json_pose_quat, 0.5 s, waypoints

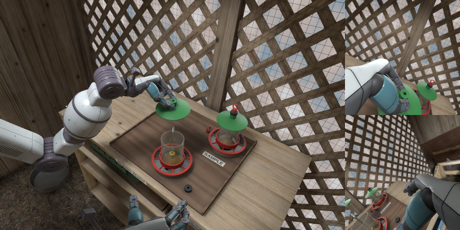R 605 -46 225, 33 82 -47, 93 -38 0, 119, tips 21 -14 152, 30 130 154, 6 130 155. L 726 308 309, 70 -31 -64, -41 -91 0, 12, tips 21 -33 153, 24 -75 154, 9 -56 79. Base. Camera 554 -372 823, 19 74 -64, 97 -24 2
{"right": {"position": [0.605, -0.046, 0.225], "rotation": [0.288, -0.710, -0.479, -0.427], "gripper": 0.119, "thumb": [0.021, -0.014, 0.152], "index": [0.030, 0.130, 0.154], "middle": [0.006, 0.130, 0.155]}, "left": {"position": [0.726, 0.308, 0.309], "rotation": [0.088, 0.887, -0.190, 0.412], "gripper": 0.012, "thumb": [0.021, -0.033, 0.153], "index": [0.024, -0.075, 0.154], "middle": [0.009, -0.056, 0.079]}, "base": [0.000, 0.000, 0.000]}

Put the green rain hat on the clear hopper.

{"right": {"position": [0.604, -0.046, 0.225]}, "left": {"position": [0.715, 0.256, 0.280], "rotation": [0.099, 0.883, -0.210, 0.409], "gripper": 0.000, "thumb": [0.023, -0.051, 0.148], "index": [0.027, -0.058, 0.149], "middle": [0.009, -0.055, 0.079]}}
